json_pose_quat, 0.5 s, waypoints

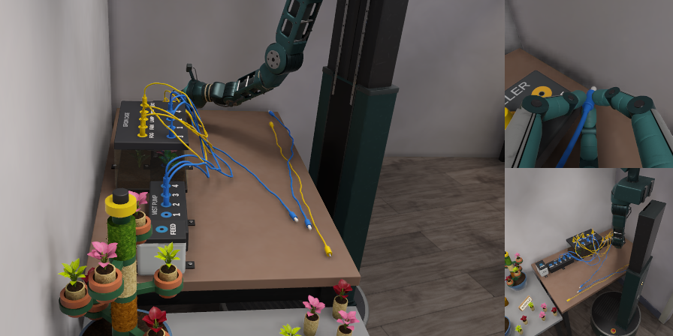R 249 -483 852, 10 -90 -43, -95 3 -30, 8, tips 0 -12 151, 12 7 151, -10 6 150. Base. Camera 954 1228 1529, -46 -77 -45, -88 47 8
{"arm": {"position": [0.249, -0.483, 0.852], "rotation": [0.283, 0.528, -0.661, 0.453], "gripper": 0.008, "thumb": [0.000, -0.012, 0.151], "index": [0.012, 0.007, 0.151], "middle": [-0.010, 0.006, 0.150]}, "base": [0.000, 0.000, 0.000]}

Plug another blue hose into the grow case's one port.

{"arm": {"position": [0.232, -0.443, 0.932], "rotation": [0.227, 0.529, -0.675, 0.461], "gripper": 0.004, "thumb": [0.000, 0.006, 0.140], "index": [-0.012, -0.008, 0.134], "middle": [0.010, -0.006, 0.136]}}
